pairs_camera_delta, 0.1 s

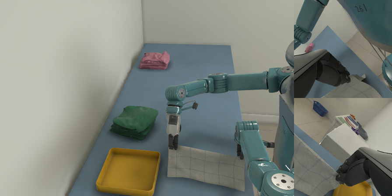R 114 202 1242, 3 89 46, -24 45 -86, 0, tips 15 37 124, 21 47 125, 5 47 125. L 377 224 1185, 4 86 52, -20 51 -84, 0, tips 15 -38 125, 21 -49 125, 4 -49 126. Base. Camera 966, -4 -86 -52

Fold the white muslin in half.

R: position x=-5 y=-19 z=-14 rotation rx=-0.7 ry=-0.8 rz=-0.5 thumb thumb_x=+5 thumb_y=+34 thumb_z=-17 index index_x=-3 index_y=-21 index_z=-11 middle middle_x=+0 middle_y=-11 middle_z=-6 | L: position x=-3 y=-20 z=-11 rotation rx=+0.0 ry=-0.3 rz=-0.2 thumb thumb_x=+5 thumb_y=-38 thumb_z=-20 index index_x=-3 index_y=+25 index_z=-13 middle middle_x=+1 middle_y=+13 middle_z=-8 | base forward=+0 left=+0 turn_left=+0.0
